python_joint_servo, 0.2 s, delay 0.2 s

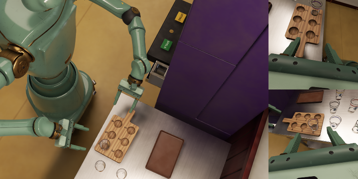R joints 21 109 -40 136 12 -19 -88, 449 -350 126, 77 29 -57, 35 -94 -1, 76. L joints 76 11 -73 77 -104 64 -56, 528 -123 84, -2 -76 -65, -100 3 0, 72. Torso joints 286. Camera 712 -624 1495, -11 39 -91, 90 43 7
right.servo_j([0.370, 1.896, -0.698, 2.382, 0.210, -0.332, -1.538])
right.gripper.move(0.076)
left.servo_j([1.332, 0.190, -1.267, 1.339, -1.820, 1.119, -0.976])
left.gripper.move(0.072)
torso.move(0.286)

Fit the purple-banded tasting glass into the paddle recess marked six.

right.servo_j([0.423, 1.932, -0.749, 2.404, 0.190, -0.319, -1.510])
left.servo_j([1.338, 0.263, -1.285, 1.586, -1.908, 1.103, -0.755])
